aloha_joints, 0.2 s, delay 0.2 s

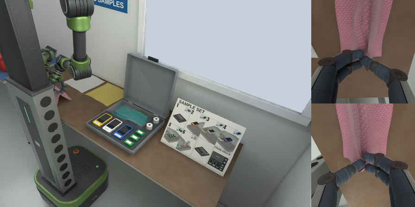R joints -71 6 76 39 -91 77, 145 177 88, 1 0 -100, 99 -14 1, 0, tips 0 -6 141, 12 8 145, -12 10 145. L joints 40 -24 104 -30 -107 -50, 176 368 88, 1 0 -100, -99 14 -1, 0, tips 0 4 141, 12 -7 144, -12 -8 145. Torso joints 824. Base. Camera -579 -1056 982, 70 40 -59, 55 -83 9
[0.694, -0.417, 1.818, -0.517, -1.868, -0.869, 0.00, 0.000, 0.004, 0.141, 0.012, -0.007, 0.144, -0.012, -0.008, 0.145, -1.240, 0.099, 1.334, 0.677, -1.581, 1.337, 0.00, 0.000, -0.006, 0.141, 0.012, 0.008, 0.145, -0.012, 0.010, 0.145, 0.824, 0.000, 0.000, 0.000]

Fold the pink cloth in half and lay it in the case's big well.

[0.666, -0.404, 1.836, -0.490, -1.890, -0.852, 0.00, 0.000, -0.007, 0.135, 0.012, 0.003, 0.139, -0.012, 0.005, 0.139, -1.218, 0.102, 1.355, 0.648, -1.609, 1.330, 0.00, 0.000, 0.007, 0.134, 0.012, -0.005, 0.139, -0.012, -0.004, 0.138, 0.824, 0.000, 0.000, 0.000]
